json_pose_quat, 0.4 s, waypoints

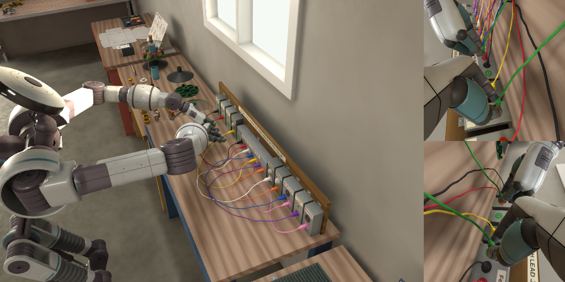R 869 198 82, 77 -11 -63, 16 99 2, 0, tips 21 44 153, 24 72 155, 9 56 79. L 875 365 73, 76 16 -63, -22 98 -2, 0, tips 21 -44 153, 25 -72 156, 9 -56 79. Base. Camera 375 -1187 1194, 24 76 -61, 93 -35 -7
{"right": {"position": [0.869, 0.198, 0.082], "rotation": [0.431, 0.075, 0.899, -0.024], "gripper": 0.000, "thumb": [0.021, 0.044, 0.153], "index": [0.024, 0.072, 0.155], "middle": [0.009, 0.056, 0.079]}, "left": {"position": [0.875, 0.365, 0.073], "rotation": [0.430, -0.105, 0.896, 0.038], "gripper": 0.000, "thumb": [0.021, -0.044, 0.153], "index": [0.025, -0.072, 0.156], "middle": [0.009, -0.056, 0.079]}, "base": [0.000, 0.000, 0.000]}

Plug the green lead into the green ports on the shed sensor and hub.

{"right": {"position": [0.920, 0.214, 0.058], "rotation": [0.430, 0.008, 0.903, 0.012], "thumb": [0.024, 0.058, 0.149], "index": [0.026, 0.057, 0.150]}, "left": {"position": [0.919, 0.361, 0.055], "rotation": [0.431, -0.026, 0.902, 0.000], "thumb": [0.026, -0.058, 0.148], "index": [0.026, -0.058, 0.151]}}
